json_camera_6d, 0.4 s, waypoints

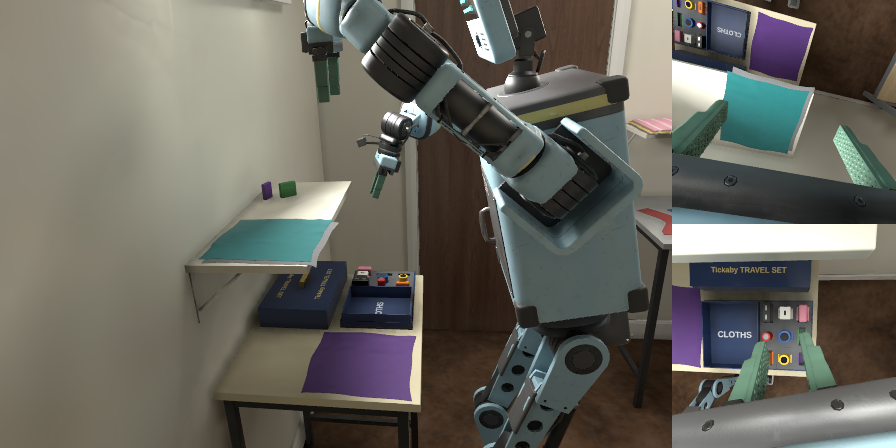R 118 -96 1486, -28 91 31, -6 -33 94, 32. L -12 -259 963, 7 93 35, -17 36 -92, 110. Base. Camera 751, -8 -93 -35
{"right": {"position": [0.118, -0.096, 1.486], "rotation": [-0.959, -0.246, -0.144, -0.055, -0.335, 0.941], "gripper": 0.032}, "left": {"position": [-0.012, -0.259, 0.963], "rotation": [0.983, -0.010, -0.183, -0.167, 0.358, -0.918], "gripper": 0.110}, "base": [0.000, 0.000, 0.000]}

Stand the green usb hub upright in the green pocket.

{"right": {"position": [0.092, -0.169, 1.444], "rotation": [-0.949, -0.192, -0.249, -0.178, -0.322, 0.930], "gripper": 0.037}, "left": {"position": [-0.012, -0.259, 0.963], "rotation": [0.983, -0.010, -0.183, -0.167, 0.358, -0.919], "gripper": 0.110}, "base": [0.000, 0.000, 0.000]}
